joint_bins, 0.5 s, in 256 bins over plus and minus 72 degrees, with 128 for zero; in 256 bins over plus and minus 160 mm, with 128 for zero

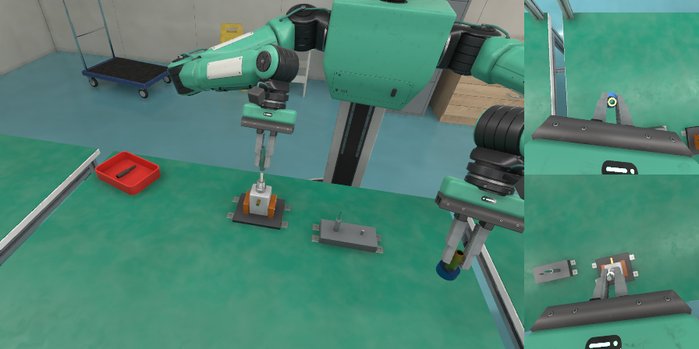R joints 69 44 -58 116 -119 98 55, 601 -202 162, 41 3 -91, 9 -100 1, 11. L joints 91 36 -85 88 70 -76 -132, 746 174 176, 46 -6 -89, -11 -99 1, 16. Torso joints 560. Camera 1136 -44 580, -74 -22 -63, -32 95 4

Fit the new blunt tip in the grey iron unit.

126 128 127 128 126 126 128 0 128 128 128 128 128 128 128 23 128
